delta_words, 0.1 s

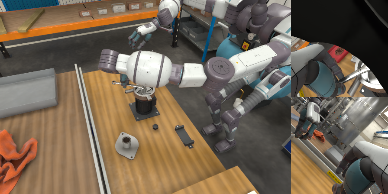R -48 570 1077, -45 89 -9, -75 -43 -51, 27, tips 21 34 153, 29 81 154, 5 82 155. L -100 635 789, 1 100 7, -17 7 -98, 10, tips 21 -42 153, 29 -72 155, 6 -73 154. Base. Camera 1528, 1 68 73, 100 -2 0

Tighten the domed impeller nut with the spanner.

R away 1 tipaway 0t500500500i500500500m500500500 L right 2 away 14 cw 7 close 10t501483494i500511496m500504498 B500500500
